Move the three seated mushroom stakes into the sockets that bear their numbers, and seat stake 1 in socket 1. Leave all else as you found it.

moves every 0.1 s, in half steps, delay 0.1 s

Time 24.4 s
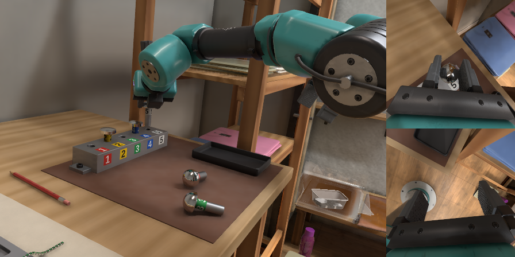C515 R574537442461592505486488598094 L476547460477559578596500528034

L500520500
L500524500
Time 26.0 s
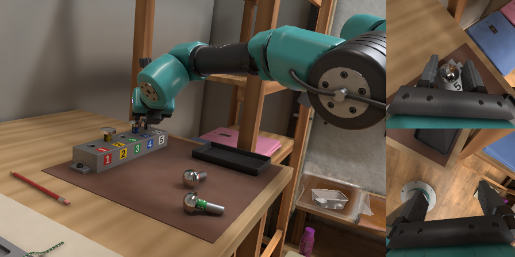C515 R574537442461592505486488598094 L476556460477559578596500528045

L502462500500504500500
L503468495500506500500
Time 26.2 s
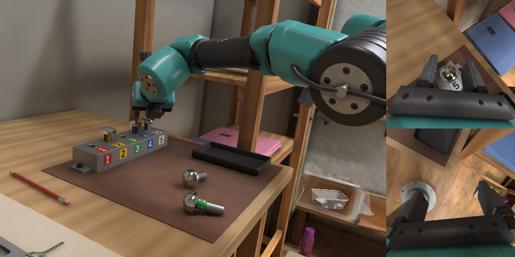C515 R574537442461592505486488598094 L476552460478559578596500527051

L511478483498516500500
L520488467498526500500
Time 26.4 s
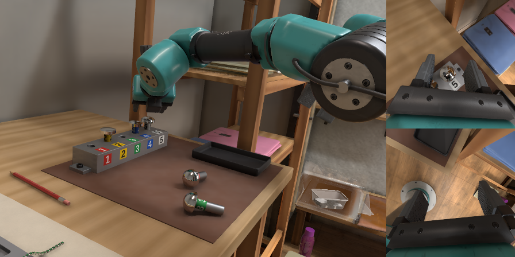C515 R574537442461592505486488598094 L477548459480559578597500524056

L531494442498530500500
L542498419498532500500
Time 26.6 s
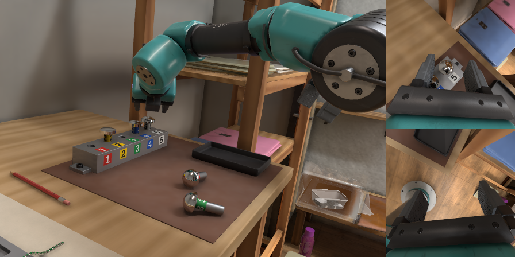C515 R574537442461592505486488598094 L480547455488559580599501514056

L547502406496532501500
L549510404496530499500
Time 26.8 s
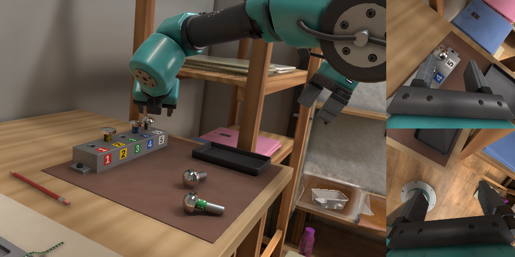C515 R574537442461592505486488598094 L484547446497560580600501503056

L551514403498528498500
L549516404498528498500
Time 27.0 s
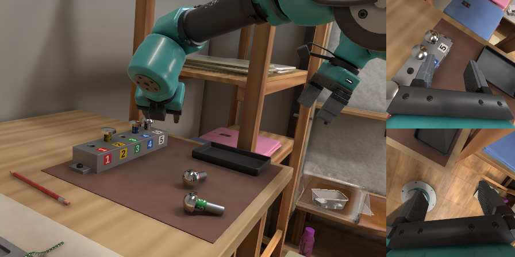C515 R574537442461592505486488598094 L488548438503561579600501495056

L549518404496528499500
L549520402496528499500
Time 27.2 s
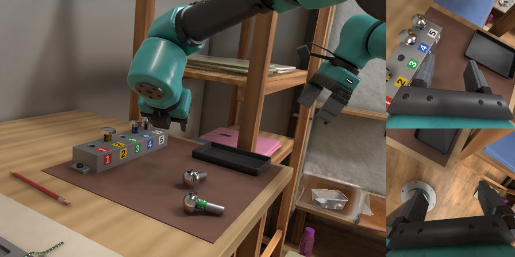C515 R574537442461592505486488598094 L495550426513562578598501482056

L547524404498530500500
L545528406498532498500
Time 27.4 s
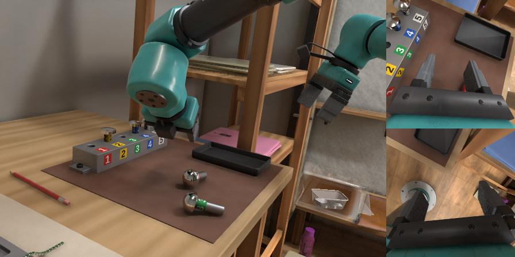C515 R574537442461592505486488598094 L500552415521562575596501473056

L539528422496532499500
L529526445496532501500
